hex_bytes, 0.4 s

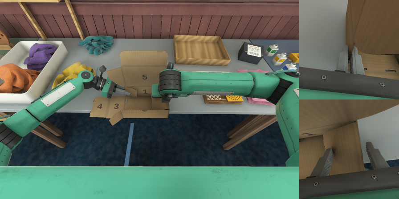R 64 513 391, -1 90 43, 100 1 1, 66. L -112 546 443, 93 35 -9, -8 -3 -100, 5. Base. Head 0 54. Camera 1343, 0 81 59, 100 0 0

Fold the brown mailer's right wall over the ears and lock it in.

77D82F9517FC8447FD9DE800800800800800800FFF800800800800800
